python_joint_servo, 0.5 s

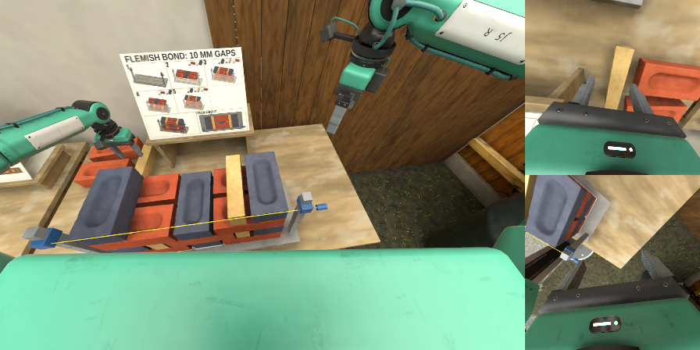R joints 107 48 -85 117 -72 100 16, 484 -198 462, 0 0 -100, 81 -58 0, 105. L joints 79 63 -95 73 90 -74 15, 623 554 163, -1 0 -100, -9 100 0, 66. Torso joints 656. Base. Head -1 56. Camera 126 0 734, 56 -1 -83, -1 -100 0
right.servo_j([1.869, 0.843, -1.489, 2.034, -1.259, 1.742, 0.275])
right.gripper.move(0.105)
left.servo_j([1.380, 1.093, -1.664, 1.267, 1.564, -1.300, 0.265])
left.gripper.move(0.066)
torso.move(0.656)
base.move(0.000, 0.000, 0.000)
head.move(-0.014, 0.976)

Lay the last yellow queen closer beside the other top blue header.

right.servo_j([1.864, 0.845, -1.492, 2.039, -1.264, 1.736, 0.277])
left.servo_j([1.325, 0.949, -1.655, 0.974, 1.602, -1.255, 0.104])
torso.move(0.659)
